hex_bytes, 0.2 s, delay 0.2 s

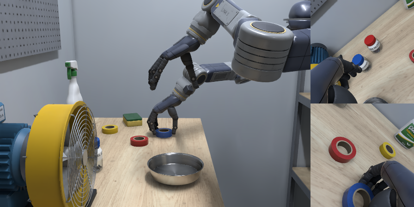R 27 374 1142, 1 100 0, -100 1 6, 54, tips 16 11 124, 21 80 125, 4 81 126, -13 74 122, -28 75 109. L 52 158 895, 0 100 0, 100 0 -6, 96, tips 15 12 123, 21 -106 124, 4 -106 125, -13 -107 122, -28 -104 102. Camera 396, 0 23 97, 100 1 0

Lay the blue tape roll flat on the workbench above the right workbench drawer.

800800800800800800976800800800800800800800800800800800800800800800800800800800800800000800800800800800800800800800800800800800800800
